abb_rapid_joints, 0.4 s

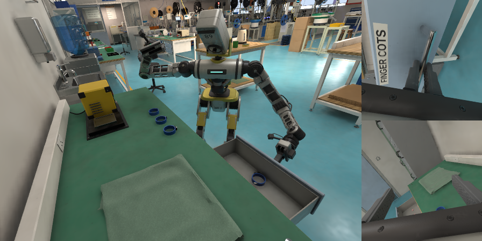R joints 39 84 11 129 85 -52 -137, 412 -272 529, 91 41 -7, 38 -89 -26, 110. L joints 4 39 1 90 -96 45 -148, 528 321 38, 74 -49 -45, -32 33 -89, 11. Torso joints 197. Camera 1163 120 663, -80 -30 -52, -30 95 -8
T_ROB_R: MoveAbsJ [39.2,83.5,11.1,129.3,85.0,-52.0,-136.7], vmax, fine, tool0;
T_ROB_R: g_MoveTo 110.0;
T_ROB_L: MoveAbsJ [3.9,38.6,0.7,89.7,-96.4,45.4,-147.6], vmax, fine, tool0;
T_ROB_L: g_MoveTo 10.7;
Set_torso [197.2];

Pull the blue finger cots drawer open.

T_ROB_R: MoveAbsJ [39.3,83.7,11.0,129.3,85.1,-51.9,-136.6], vmax, fine, tool0;
T_ROB_L: MoveAbsJ [-10.9,42.8,14.8,92.2,-84.0,50.1,-158.1], vmax, fine, tool0;
T_ROB_L: g_MoveTo 0.0;
